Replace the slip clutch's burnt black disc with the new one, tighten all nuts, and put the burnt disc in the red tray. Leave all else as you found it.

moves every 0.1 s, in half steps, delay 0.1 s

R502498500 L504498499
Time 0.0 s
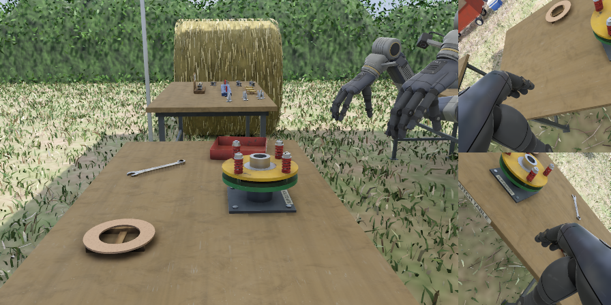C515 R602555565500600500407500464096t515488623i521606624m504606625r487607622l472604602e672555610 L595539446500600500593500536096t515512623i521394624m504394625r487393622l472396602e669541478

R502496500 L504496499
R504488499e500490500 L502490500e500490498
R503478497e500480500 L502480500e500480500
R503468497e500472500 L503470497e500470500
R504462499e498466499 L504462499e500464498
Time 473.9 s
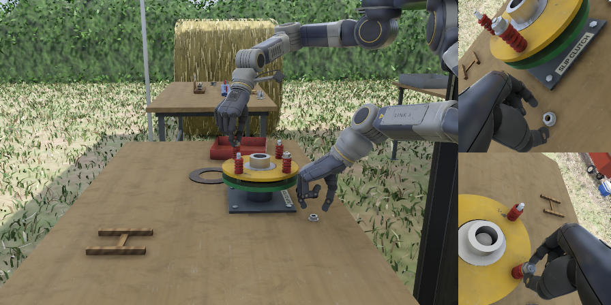C515 R506562515501600500444501417005t514533624i515561625m506544567r490541560l479541554e553492604 L552590469501600500595499469020t515478624i515428625m506457574r490460566l478461559e602527386

R504502499500562500500t503515495i503484494r500501498l500501498
R504500499500572500500t504517494i503483494m500501498r500501498e479520472 Le500500500
R502500500500584500500
R501500498502592500500e460530438
R501500498502600500500
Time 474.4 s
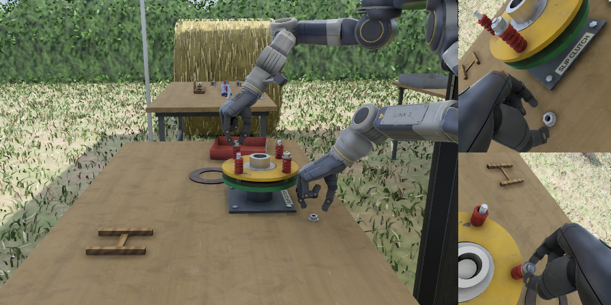C515 R506563515501600500405501468005t514533624i516561625m506545564r490543557l478542552e548492599 L552590469501600500595499469020t515478624i515428625m506457574r490460566l478461559e602527386

R501500498502604500500e457528410
R502500500502602500500
R504500499502568501500t507517495i502485495m500500499r500500499l500500499
R503500497502528500500t510518495
R501500498
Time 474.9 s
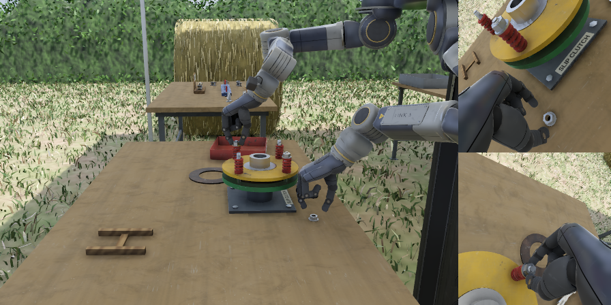C515 R506563515500600500413500550004t510533624i516560625m506545563r490543557l478542551e539500578 L552590469501600500595499469020t515478624i515428625m506457574r490460566l478461559e602527386

hold
R501500496500500500500t509515496i502488496
Rt504506499i501495499
Rt499500500i500501500
Rt500498500i500502500
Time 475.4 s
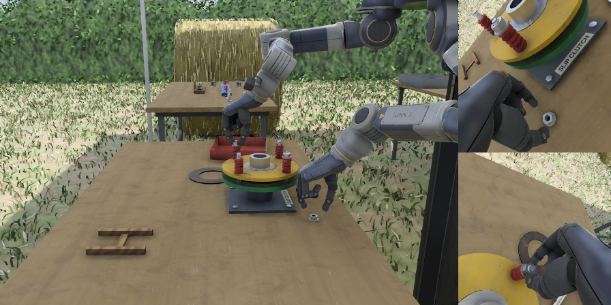C515 R506563515500600500415500552005t511533624i516560625m507545563r490543556l478542551e539500577 L552590469500600500595499469020t515478624i515428625m506457574r490460566l478461559e602527386

R501500498t501497500i500503500
Rt502496500i500503500
Rt503491500i499509500m500499504r500500503l500499503
Rt503492500i499507500r500499504
Rt503495500m500498508r500498507l501498506
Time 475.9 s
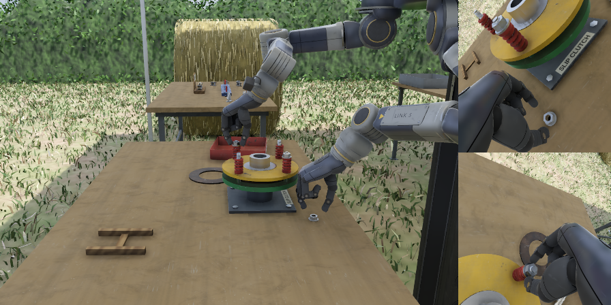C515 R506563514500600500415500552014t511527624i515566626m507545564r490543557l478541551e538500577 L552590469501600500595499469020t515478624i515428625m506457574r490460566l478461559e602527386

Rm500499507l501499503
Ri500501500m500500503r499501503
Rt501500500m500500502r500500502l500500502
R502498501m500500502r500500502
R508478506500496500500r500499502e500480508
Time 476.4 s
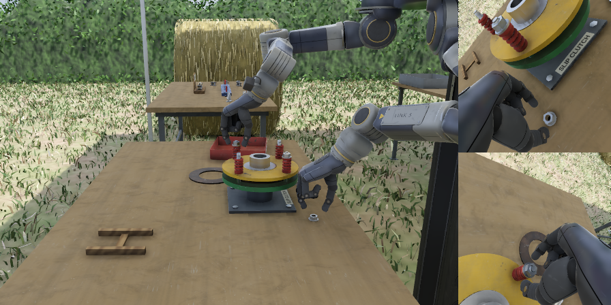C515 R506563514501600500415500552020t514522624i515572626m507543572r490541564l478540557e538500577 L552590469501600500595499469020t515478624i515428625m506457574r490460566l478461559e602527386

R515454511500488500500m500501502l500500502
R538456528500468500500
R566474550500446500500
R583488562500434500500e562476621
R588496565500432498500e582472626
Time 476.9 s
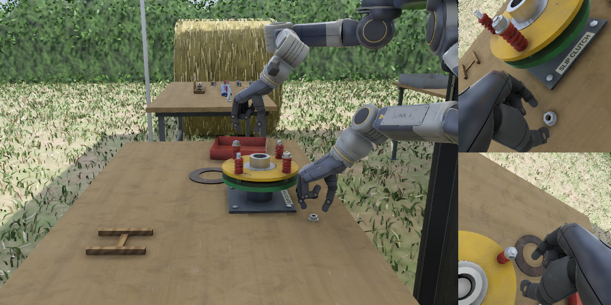C515 R516554522500600501403500524021t515522624i515572626m507544574r490540566l478540559e543494590 L552590469501600500595499469020t515478624i515428625m506457574r490460566l478461559e602527386

R589502563500430498500e604468623
R588506559500430498500e628466619
R583522546500442500500e619484590
R577550529498456500500e591512554
R559572506498476499500e547556526 Le498498499
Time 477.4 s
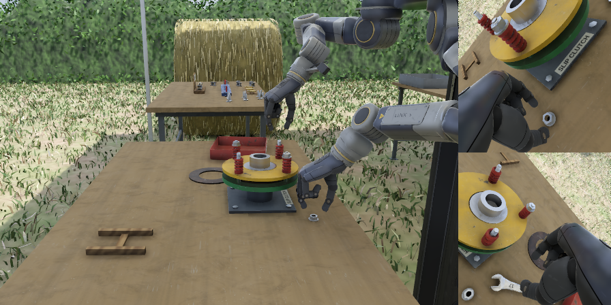C515 R540558537500600501407500464021t515522624i515572626m507544574r490540566l478540559e572487621 L552590469500600500595499469020t515478624i515428625m506457574r490460566l478461559e602527386

R540588486500496498500e508598500
R530596478500506500500e496612483
R529594476500506500500e502606473
R528580479500506500500
R522562482
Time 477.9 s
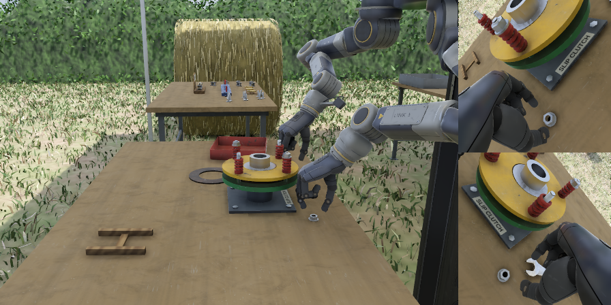C515 R550583533501600500408501461021t515522624i515572626m507544574r490540566l478540559e578511621 L552590469501600500595499469020t515478624i515428625m506457574r490460566l478461559e601526386

R514536490
R506512499500502500500
hold
R500498500
hold
